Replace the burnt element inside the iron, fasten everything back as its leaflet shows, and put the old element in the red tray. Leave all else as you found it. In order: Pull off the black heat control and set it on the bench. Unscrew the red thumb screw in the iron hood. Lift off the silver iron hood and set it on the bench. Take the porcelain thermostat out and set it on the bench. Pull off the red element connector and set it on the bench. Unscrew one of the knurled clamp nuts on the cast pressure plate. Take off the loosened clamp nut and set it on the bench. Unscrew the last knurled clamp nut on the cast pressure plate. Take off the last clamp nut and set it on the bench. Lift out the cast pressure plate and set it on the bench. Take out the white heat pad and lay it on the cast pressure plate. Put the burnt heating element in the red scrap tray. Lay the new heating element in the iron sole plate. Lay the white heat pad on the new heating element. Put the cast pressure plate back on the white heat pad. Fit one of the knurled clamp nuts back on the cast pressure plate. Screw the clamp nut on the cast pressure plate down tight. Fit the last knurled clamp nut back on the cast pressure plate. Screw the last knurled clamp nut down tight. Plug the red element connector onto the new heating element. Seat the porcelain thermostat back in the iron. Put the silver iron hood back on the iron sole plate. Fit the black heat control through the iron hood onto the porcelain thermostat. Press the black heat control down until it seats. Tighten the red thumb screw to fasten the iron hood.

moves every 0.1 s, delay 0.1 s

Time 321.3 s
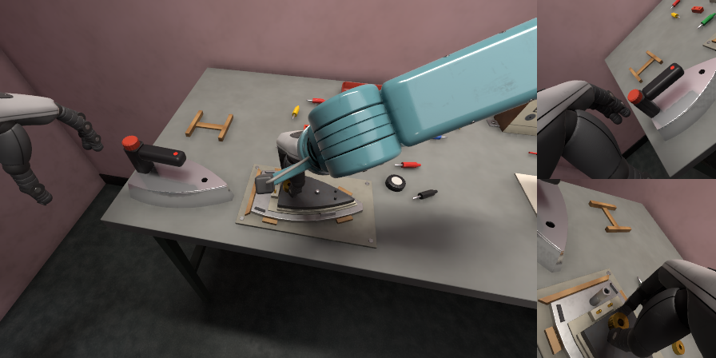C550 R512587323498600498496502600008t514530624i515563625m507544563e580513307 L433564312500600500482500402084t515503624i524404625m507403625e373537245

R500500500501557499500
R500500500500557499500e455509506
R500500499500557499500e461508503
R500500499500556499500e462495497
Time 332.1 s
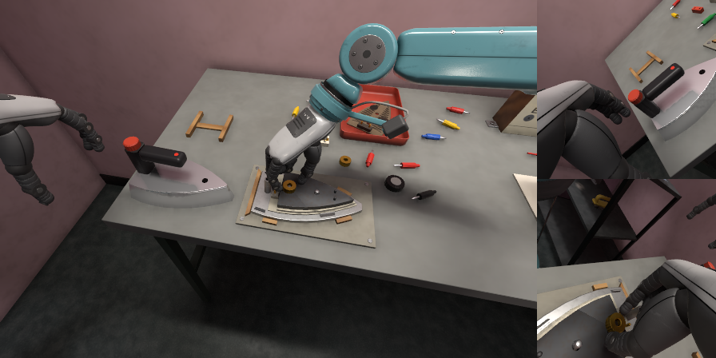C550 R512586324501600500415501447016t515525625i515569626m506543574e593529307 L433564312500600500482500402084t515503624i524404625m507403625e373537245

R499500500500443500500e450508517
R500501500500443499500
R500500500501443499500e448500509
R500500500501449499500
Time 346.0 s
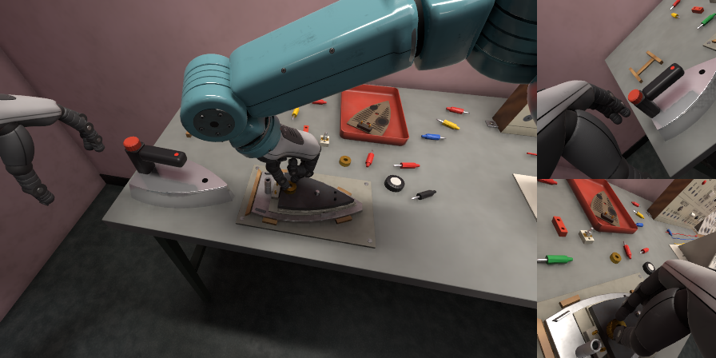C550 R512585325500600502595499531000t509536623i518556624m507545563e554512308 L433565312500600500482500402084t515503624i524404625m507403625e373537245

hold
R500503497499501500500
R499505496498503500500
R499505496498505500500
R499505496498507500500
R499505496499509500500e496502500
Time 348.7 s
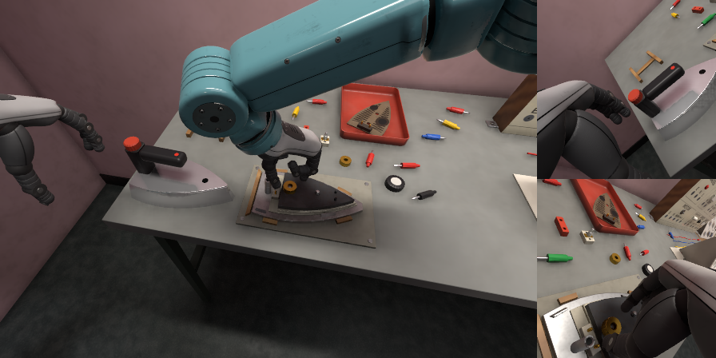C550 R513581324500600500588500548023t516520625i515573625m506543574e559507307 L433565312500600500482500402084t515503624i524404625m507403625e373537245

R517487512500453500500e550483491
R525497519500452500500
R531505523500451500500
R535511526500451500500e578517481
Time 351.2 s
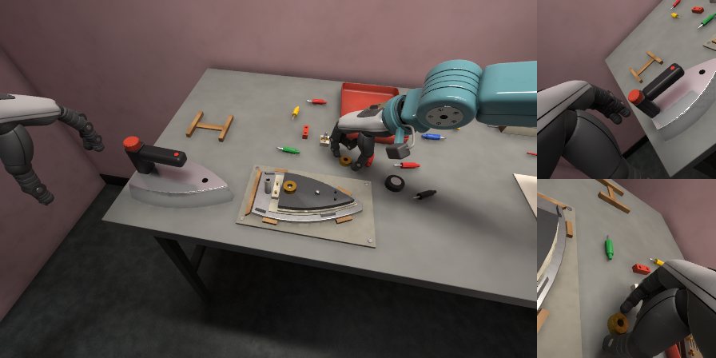C550 R543595348500600500436500577020t515522625i515571625m506543574e616524291 L433564312500600500482500402084t515503624i524404625m507403625e373537245

Rt500504500i500497500
Rt500506500i500495500
hold
Rt500507500i500495500
Rt500507499i500495500
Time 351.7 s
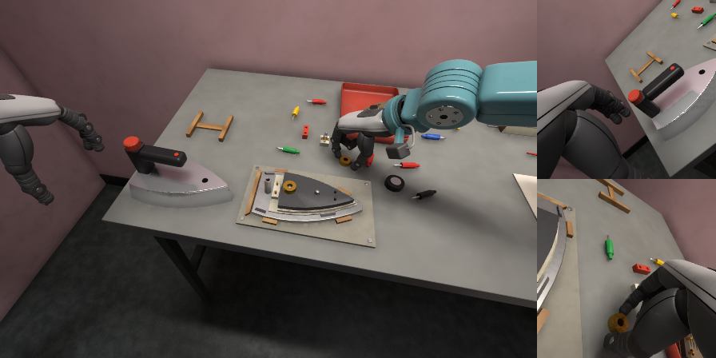C550 R543595348500600500436500577015t515525625i516566626m506543574e616524291 L433564312500600500482500402084t515503624i524404625m507403625e373537245

Rt500507499i500495500
Rt500507499i500494500
Rt500502499i500498499
Rt501507498i501493498m500500499
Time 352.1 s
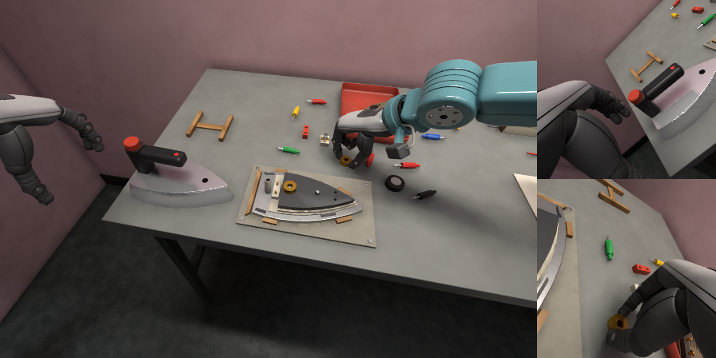C550 R543595348500600501436500577009t515529625i515563626m506543574e616524291 L433564312500600500482500402084t515503624i524404625m507403625e373537245

R501501500500498500500t501513496i502488495m500500497
R501497500499492500500t502516495i503484495
R500491499499485500500i502485495m500500497e499493499
R499484500500477500500m500500497e501501499
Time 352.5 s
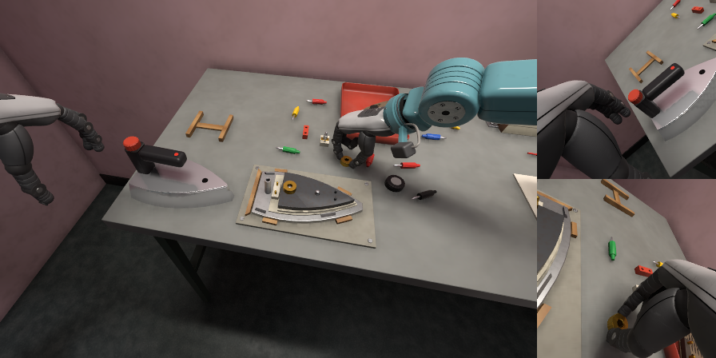C550 R543594347500600500428500569008t515530624i516562625m506544571e616523291 L433565312500600500482500402084t515503624i524404625m507403625e373537245

R499481499500470500500m500500497e503514500
R498482497500465500500m500500497e500520504
R495482493500458500500e492514510
R491483488500453500500m500500497e483508517
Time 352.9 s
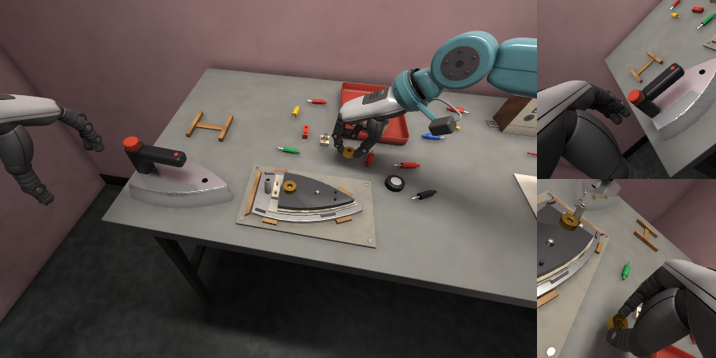C550 R542586346500600500403500526008t515530624i515562625m506544568e616529292 L433564312500600500482500402084t515503624i524404625m507403625e373537245

R487488484500450501500e477505520
R485494481500450500500
R483498477500450500500t501515496m500500497
R481500475500451499500
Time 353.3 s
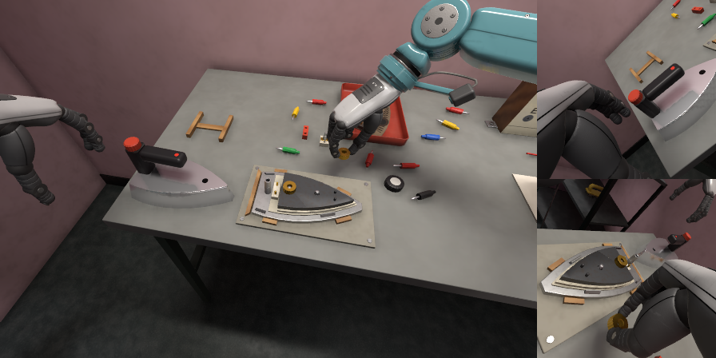C550 R536583338499600500410499456008t515530624i515562625m506544565e605532301 L433565312500600500482500402084t515503624i524404625m507403625e373537245

R481501475500451499500e463500521
R481501474500451499500m500501499e462497519
R481501475500452499500e460494517
R483501478500456499500e463495513
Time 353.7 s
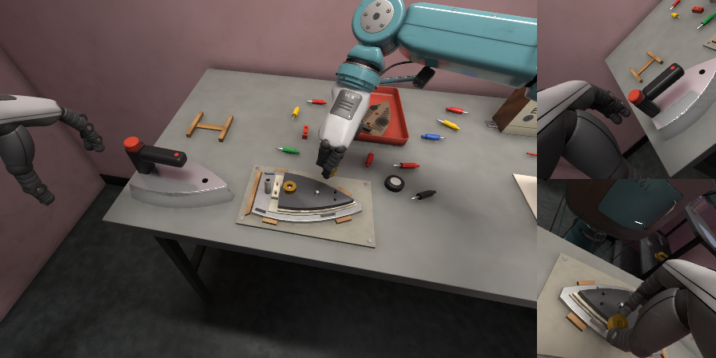C550 R529583327500600500461500408008t515530624i515562625m506545563e590531308 L433565312500600500482500402084t515503624i524404625m507403625e373537245

R487500482500465499500e470496509
R491500487500476500500e480499506
R495501494499488500500e491500502
hold
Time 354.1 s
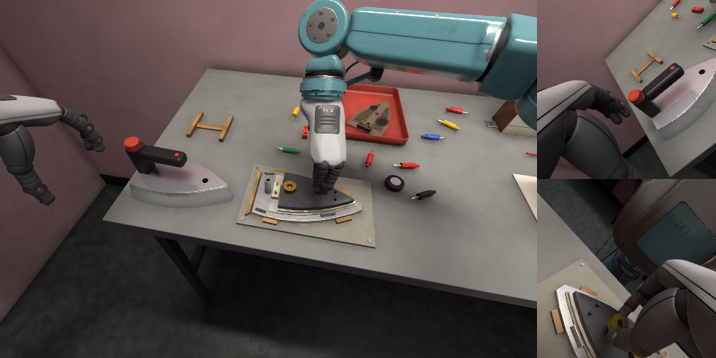C550 R525583321500600500498500400008t515530624i515562625m506545563e581530311 L433565312500600500482500402084t515503624i524404625m507403625e373537245

R500500500
hold
hold
R501501500
R501502499499500500500
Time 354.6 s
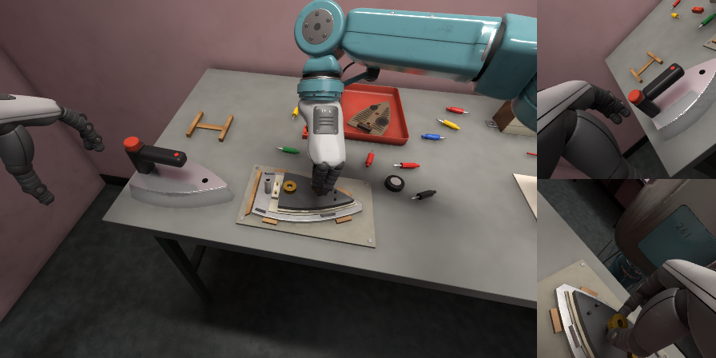C550 R525583321500600499498499400008t515530624i515562625m506545563e580530311 L433565312500600500482500402084t515503624i524404625m507403625e373537245

R501503499
R500504499
R500505500
R500506500
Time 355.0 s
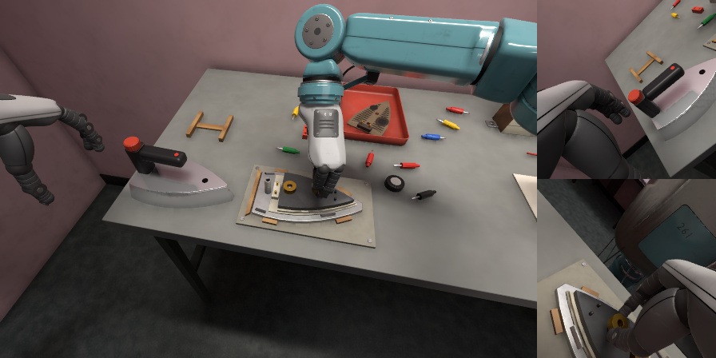C550 R525585321500600499498499400008t515530624i515562625m506545563e581531311 L433565312500600500482500402084t515503624i524404625m507403625e373537245

R500506500
R500506500
R500500500
hold
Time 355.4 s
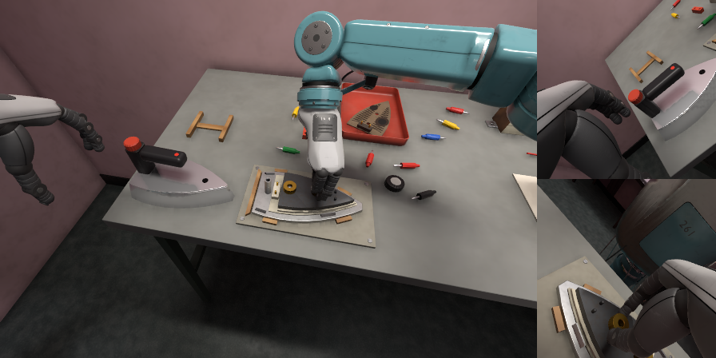C550 R525586321500600499498499400008t515530624i515562625m506545563e580532311 L433565312500600500482500402084t515503624i524404625m507403625e373537245

hold
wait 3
R501500500501502500500
R501501500501507500500
R501501500501526500500
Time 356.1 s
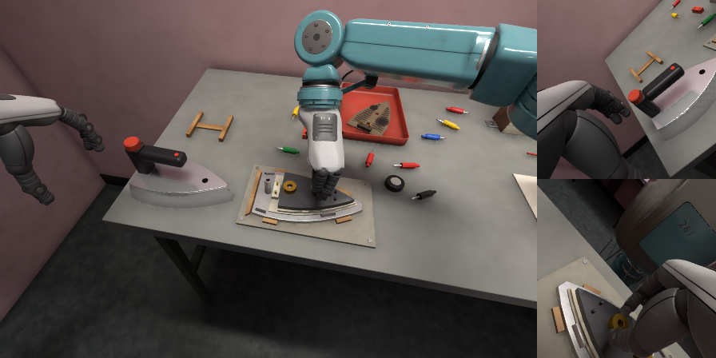C550 R525586321500600499496499400008t514530624i515562625m506545563e582532311 L433565312500600500482500402084t515503624i524404625m507403625e373537245

R500501500501545500500e537499488
R500501500500554500500
R500500501500557500500e547497478
R501501501500557500500
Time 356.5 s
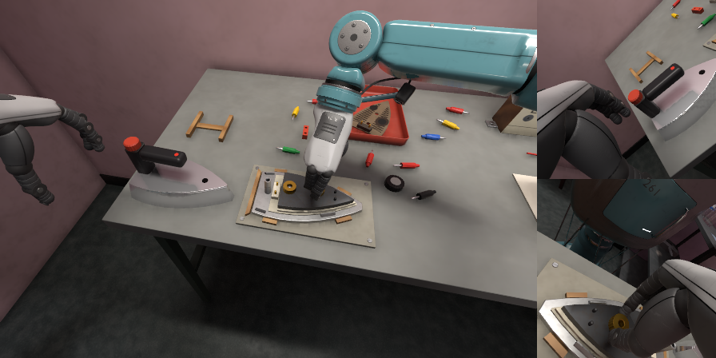C550 R525586321501600500438501422008t513530624i515562625m506545563e599531305 L433565312500600500482500402084t515503624i524404625m507403625e373537245

R501501501500556501500e541489473
R501501501500553501500t504514496
R501501501500549501500e522478479
R501501501500544500500
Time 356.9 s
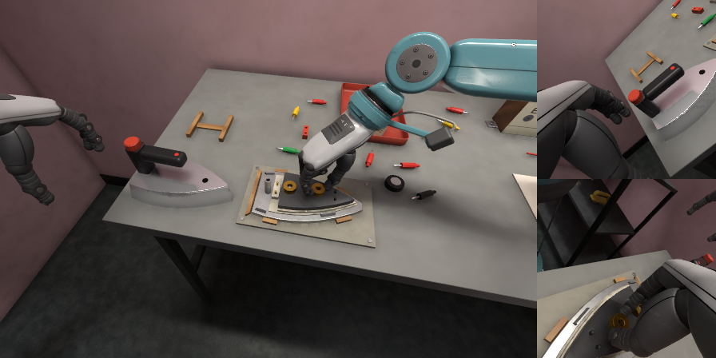C550 R525586321501600500401501489008t514531624i515563625m506545563e612525295 L433565312500600500482500402084t515503624i524404625m507403625e373537245

R502501500500540500500
R502501500500537501500e506490492
R502501500500537500500e502500498
R501501500500539500500
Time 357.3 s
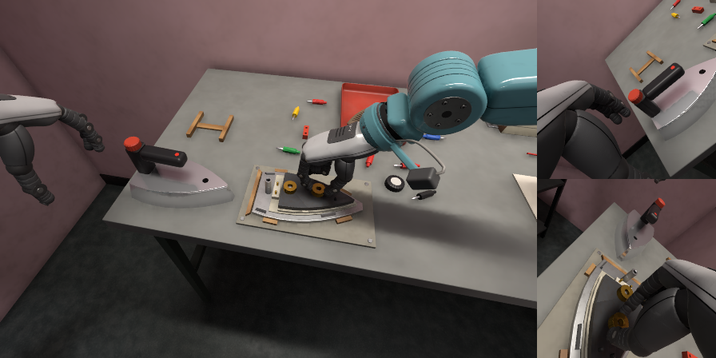C550 R525586321500600499410500544008t515531624i515563625m506545563e614520292 L433565312500600500482500402084t515503624i524404625m507403625e373537245

R501501500500541500500
R501501500500545500500
R501501500500552499500e466497525
R501501500501556499500
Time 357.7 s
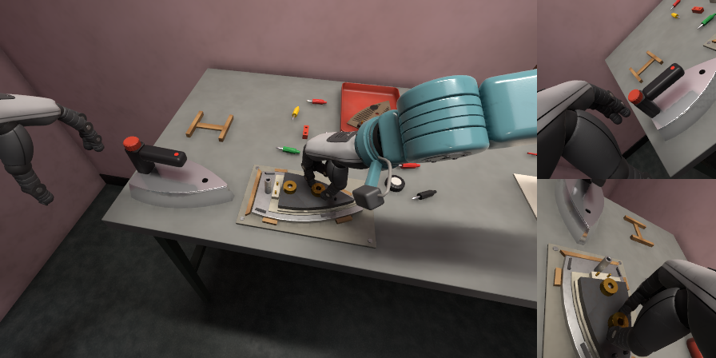C550 R525586321499600499453501588007t516532624i515563625m506545563e606520298 L433564312500600500482500402084t515503624i524404625m507403625e373537245

R501501500501557499500t500513496i503484495e446494529
R501501500500557499500
R500501500500557499500e444494519
R500501499500557499500e445480510
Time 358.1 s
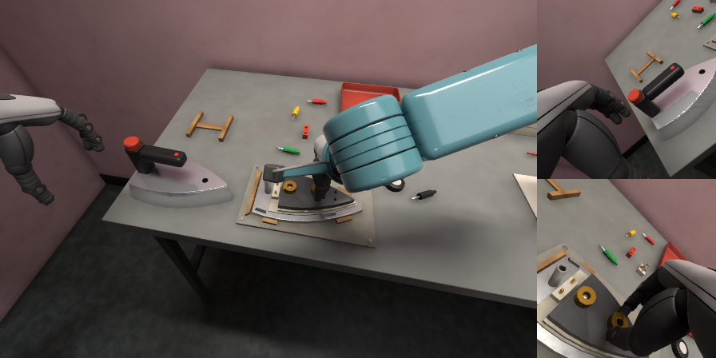C550 R525586321499600499533501594008t516531624i516562625m506545563e584519308 L433564312500600500482500402084t515503624i524404625m507403625e373537245

R500501499500556499500e447468501
R500501499500550499500e456473497
R500500500500541499500e470484497
R500500500500534500500
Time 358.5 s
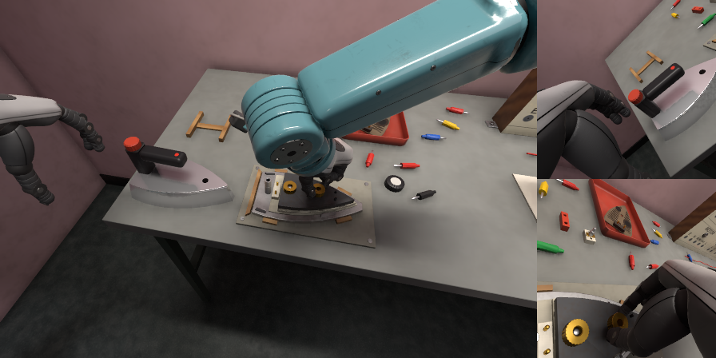C550 R525586321500600500589500545008t515531624i516562625m506545563e566509308 L433565312500600500482500402084t515503624i524404625m507403625e373537245

R500501499500529500500e478485493
R500501499500518500500e481480491
R500500500
hold
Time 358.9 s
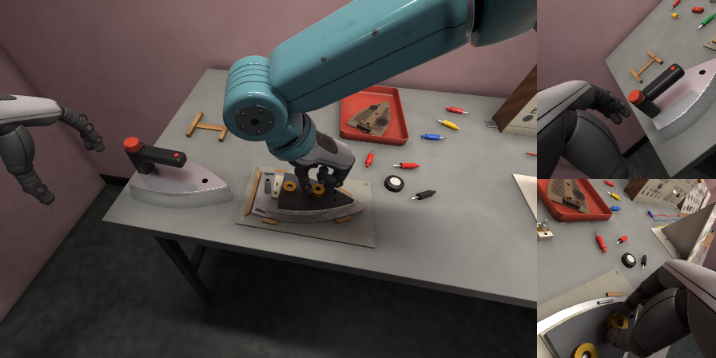C550 R525586321500600501599500512008t515530624i516562625m506545563e560504306 L433565312500600500482500402084t515503624i524404625m507403625e373537246

hold
Rt503515496
Rt501507498i500492498
Rt499500500i500499500
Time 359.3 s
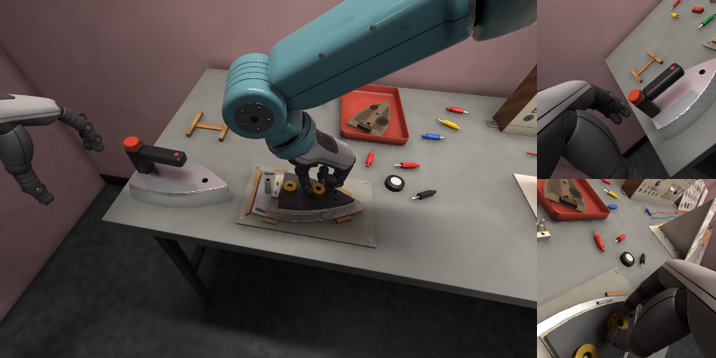C550 R525586321500600501599500512008t515530624i516562625m506545563e560503305 L433564312500600500482500402084t515503624i524404625m507403625e373537245

R500500500500498500500t500499500i500501500
R500498499500497500500t500499500i501502500
R500498500500485500500t500498500i500502500
R500499500500464500500t500497500i500502500
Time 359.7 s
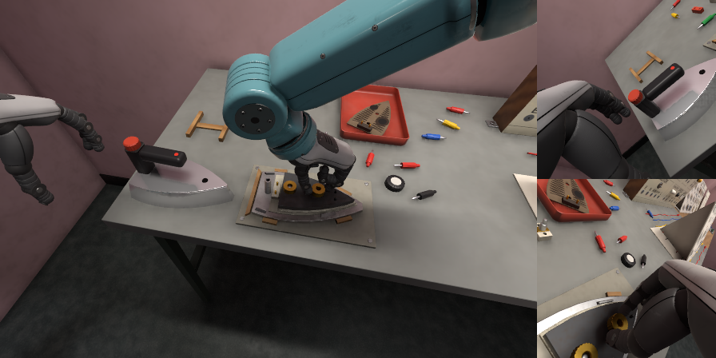C550 R525586321500600501599500517011t515528624i516564626m506545563e561503305 L433564312500600500482500402084t515503624i524404625m507403625e373537245

R500499500500449500500t500496500i500503500e526496498
R500499500500444500500t500498500i500502500
R500500500500444500500m500499504
R500500500500444500500i499501500m500498507e544495490
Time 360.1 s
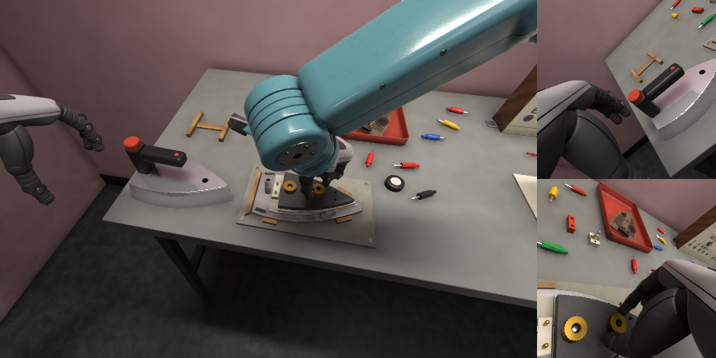C550 R525586321500600500562500578016t514525624i516567626m506545563e573501304 L433565312500600500482500402084t515503624i524404625m507403625e373537245

R500500500500444500500m500498508
R500500500500444501500t501500500m500500506
R500500500499444501500m500500502e563517481
R501500500499444500500m500500502
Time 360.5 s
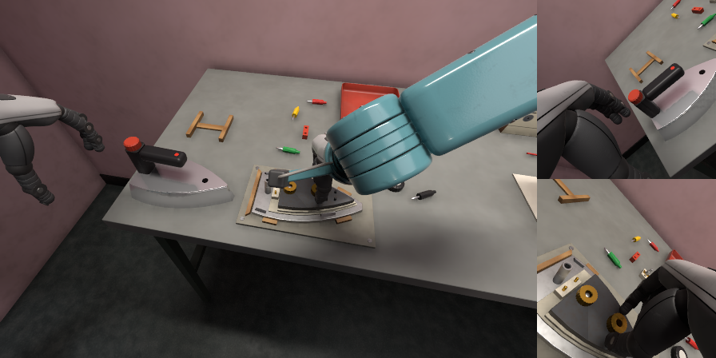C550 R524586321500600500485500599015t515525624i515568626m506543571e596504298 L433565312500600500482500402084t515503624i524404625m507403625e373537245

R501500501500450500500m500500502
R501499501500459501500e522500484
R500500501500466501500m500501502
R500500501500469501500
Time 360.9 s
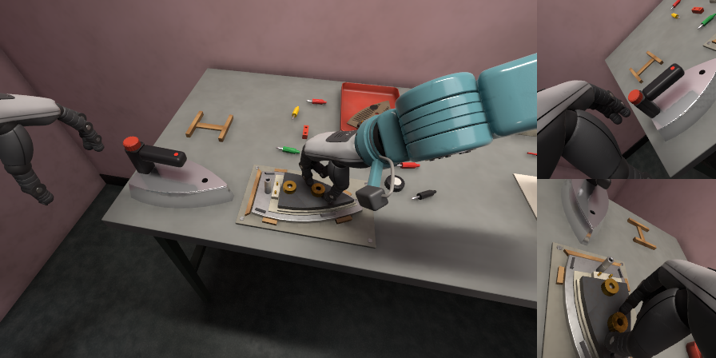C550 R525586321501600499426501567015t515525624i515568626m506543573e607505291 L433564312500600500482500402084t515503624i524404625m507403625e373537245

R500500502500471500500e502498498
R500499502500473500500e507517503
R500500501500474500500e512532506
R500501500500473500500e512538507 Le500500500
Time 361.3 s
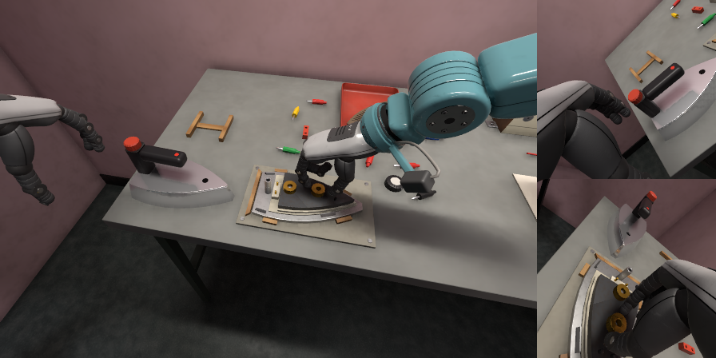C550 R525586321501600500405501532016t515525624i515568626m506544574e610510292 L433565312500600500482500402084t515503624i524404625m507403625e373537245

R500500500500467500500e506545511
R500500500500457500500e496546516
R501501500500450500500
R500500500500446500500
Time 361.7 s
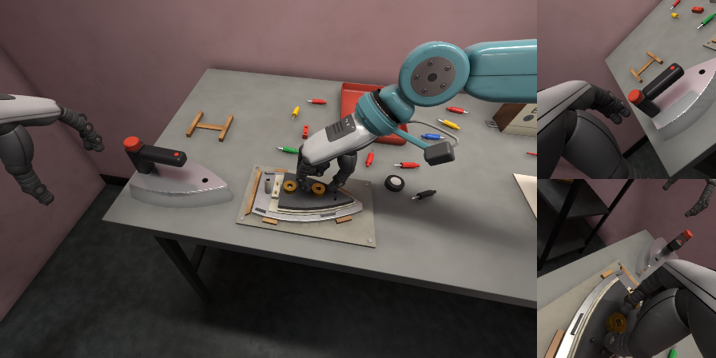C550 R525586321501600500402501479016t515525624i515568626m506544574e608527298 L433564312500600500482500402084t515503624i524404625m507403625e373537245

R499500499500444500500e460511526
R499500500500443500500
R499500500500443500500e452502522
R499501500500443499500e451495518
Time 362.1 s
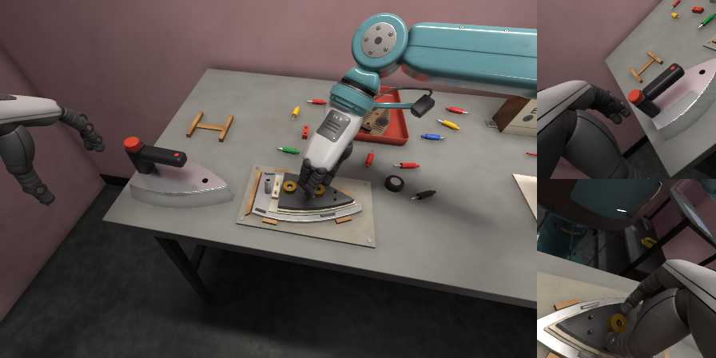C550 R525586321499600500448499415016t515525624i515568626m506544574e591532308 L433565312500600500482500402084t515503624i524404625m507403625e373538245

R500500501501453499500
R500499501501475499500
hold
hold
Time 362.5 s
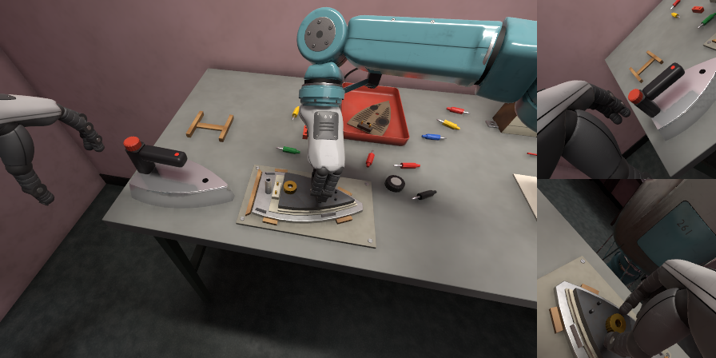C550 R525585321499600499498499400016t515525624i515568626m506544574e581530311 L433565312500600500482500402084t515503624i524404625m507403625e373537245

R500501501501500499500
hold
R500500500t500502500i500497500
R500501500t500505500i500494500
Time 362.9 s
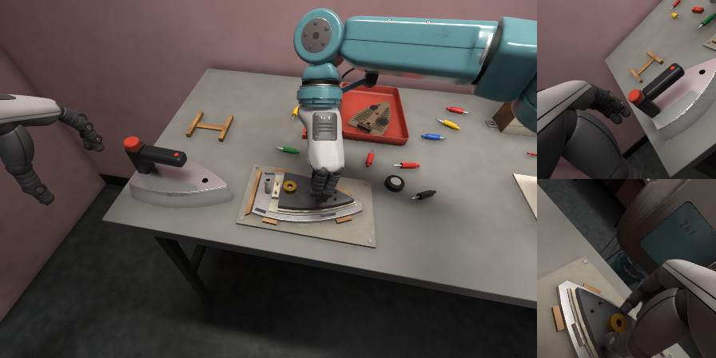C550 R525586321500600500499500400016t515525624i515568626m506544574e580530311 L433565312500600500482500402084t515503624i524404625m507403625e373537245

R499503500t500505500
R499504500501501500500t500505500i500494500
Rt499500500i500498500
R500501501500502500500t500505499i501493498m500500499
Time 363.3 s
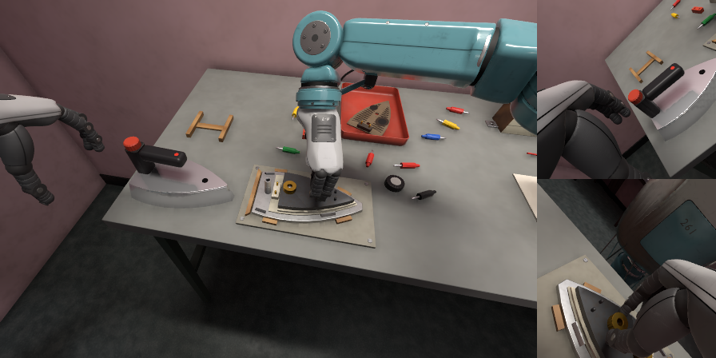C550 R524586321500600500498500400010t515529625i515564626m506544574e580531311 L433565312500600500482500402084t515503624i524404625m507403625e373537245

R500500501500505500500t501511497i502487496m500500497
R500500501500523500500t502516495i503483494e517497495
R500500501500543500500t502514495m500500497
R501500501500554500500t501515496i502482494m500500497e544497484
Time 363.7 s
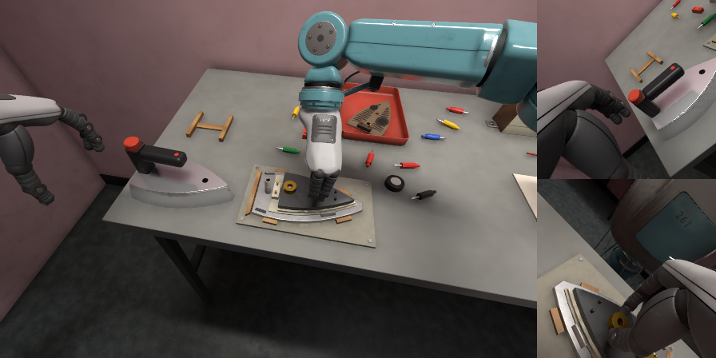C550 R524587321501600501475501403008t515531624i516563626m507544572e588530309 L433565312500600500482500402084t515503624i524404625m507403625e373537245

R501500500500557500500m500500497
R501500501500557500500t502515496m500500497e545492476
R501500501500557501500m500500497
R501500501500553501500e533485475
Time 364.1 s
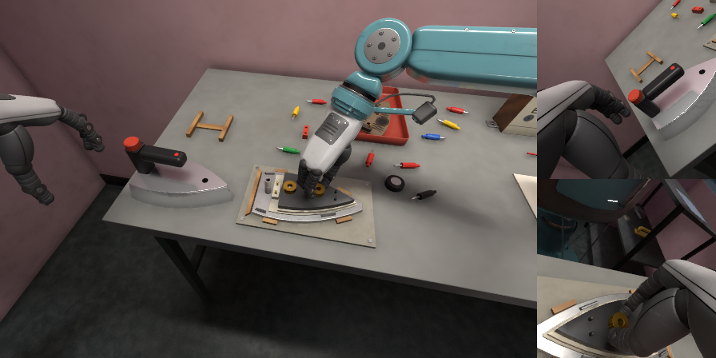C550 R524587321502600500413502451008t515531624i515563626m507544568e606527300 L433564312500600500482500402084t515503624i524404625m507403625e373537245

R501500501500547501500m500500497e522477479
R500500500501543501500
R500500500501539501500m500500497
R501500499500535501500
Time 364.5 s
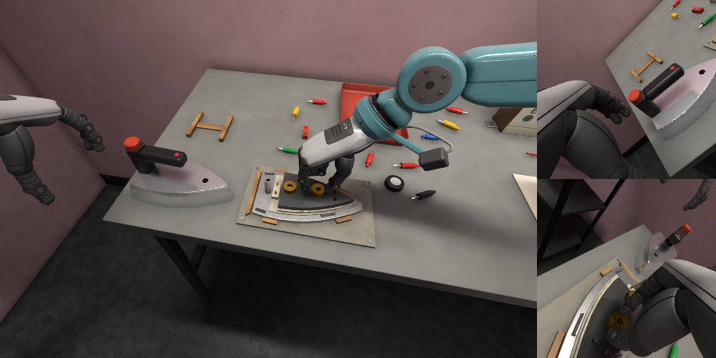C550 R524587322501600500401501517008t516530624i515562626m507544565e612517293 L433565312500600500482500402084t515503624i524404625m507403625e373537245

R500501499499533500500e502497497 Le500499500
R500501499499536500500m500501499e504517502
R500500499500540500500
R500500500500544500500
